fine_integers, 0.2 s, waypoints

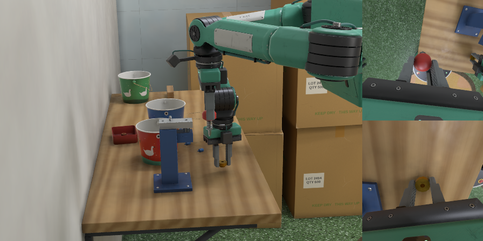R 445 -135 33, 0 -1 -100, -100 -7 0, 28. L 562 142 292, -1 0 -100, -18 -98 0, 34. Base. Camera 942 1497 734, -21 -93 -31, -97 23 -3
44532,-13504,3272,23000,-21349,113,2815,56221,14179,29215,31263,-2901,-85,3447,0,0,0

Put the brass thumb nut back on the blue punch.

44575,-13446,6705,24237,-19929,97,0,56197,14181,29244,31252,-2900,-80,2449,4,-9,0
